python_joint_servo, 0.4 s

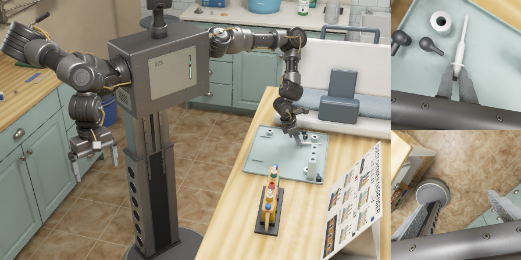R joints -19 132 17 113 -66 32 134, 417 -476 408, 0 0 -100, 0 -100 0, 110. L joints 63 78 -116 116 -35 -50 -14, 318 548 23, 26 33 -91, 79 -61 0, 13. Torso joints 925. Base. Camera 1488 -884 1230, -69 50 -53, 60 80 -3
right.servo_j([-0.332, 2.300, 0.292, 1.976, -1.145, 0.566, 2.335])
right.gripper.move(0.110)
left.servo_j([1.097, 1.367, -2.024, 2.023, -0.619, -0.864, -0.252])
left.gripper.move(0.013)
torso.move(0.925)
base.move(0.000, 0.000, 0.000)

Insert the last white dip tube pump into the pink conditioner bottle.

left.servo_j([1.118, 1.382, -2.010, 2.043, -0.663, -0.851, -0.234])
left.gripper.move(0.000)
